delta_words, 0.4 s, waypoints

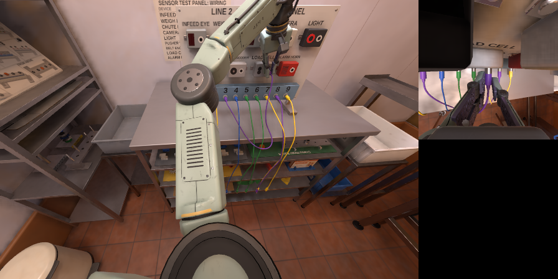R 248 203 605, 23 93 29, 96 -26 6, 13. Base. Head 10 45. Camera 1313, 0 71 71, 100 0 0

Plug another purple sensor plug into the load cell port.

R up 1 tipnear 1 open 15 B500500500 E500500
